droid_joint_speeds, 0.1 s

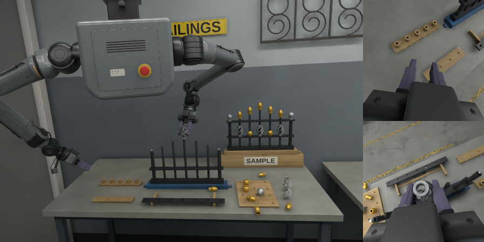R joints 78 51 -109 102 -72 32 -13, 280 -224 1068, -63 36 -69, 49 87 1, 35. L joints -17 74 -45 108 -7 8 31, 277 289 938, 37 -61 -70, -86 -52 0, 29. Torso joints 638. Base. Camera -1088 -66 1468, 97 -11 -24, -12 -99 -6

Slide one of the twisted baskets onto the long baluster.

[-0.36, -0.22, -0.12, -0.44, 0.24, -0.14, -0.24, 0.73, 0.00, -0.01, 0.00, 0.00, 0.00, 0.00, 0.00, 0.69, 0.000, 0.000, 0.000, 0.00]
